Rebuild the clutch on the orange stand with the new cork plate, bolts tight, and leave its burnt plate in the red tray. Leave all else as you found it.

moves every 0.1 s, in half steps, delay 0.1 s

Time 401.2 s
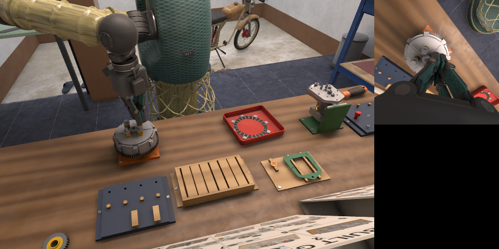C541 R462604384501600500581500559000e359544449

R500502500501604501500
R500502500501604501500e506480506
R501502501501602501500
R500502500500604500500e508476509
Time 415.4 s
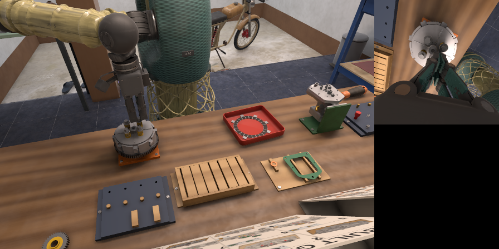C541 R462604384500600500475500597001e359549447

R501500501501606501500
R503500500501606501500e506480506
R501500501501604501500
R501500501500604500500e504480507
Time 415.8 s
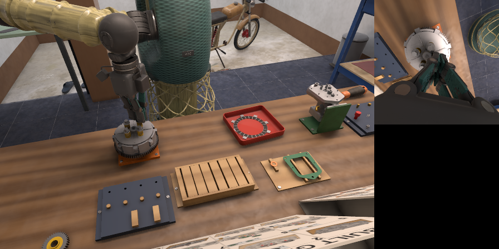C541 R462604384500600500552500586001e359545448

R501500501500606500500
R501500501501604501500e507478507
R501500501501604501500
R501500501501606501500e507478507
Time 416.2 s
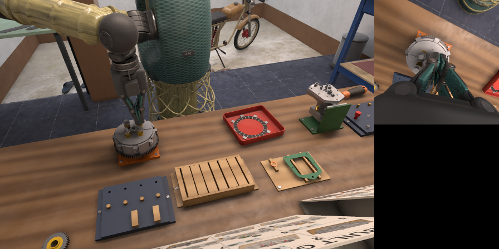C541 R462604384500600499597500524000e361540450

R501500501500606500500
R501500501501604499500e507476510
R501500501503604500500
R501500501501606501500e513472510
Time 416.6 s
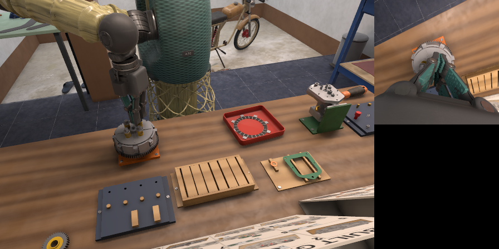C541 R462604384500600499585499448000e362534452

R501500501501606501500
R500500500500604500500e514470511
R501500501500604500500
R501500501501594501500e516470510
